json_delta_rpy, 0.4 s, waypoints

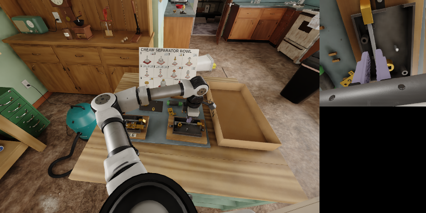R 611 -255 80, 2 -1 -100, -95 31 -2, 12. Base. Camera 248 -17 608, 67 -14 -73, -21 -98 0

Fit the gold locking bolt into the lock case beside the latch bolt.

{"arm": {"position": {"x": 43.4, "y": 37.6, "z": 9.3}, "rotation": {"roll": -6.2, "pitch": -6.9, "yaw": 26.6}, "grip": 0.20}, "base": {"forward": -0.2, "left": 0.1, "turn_left": 0.0}}
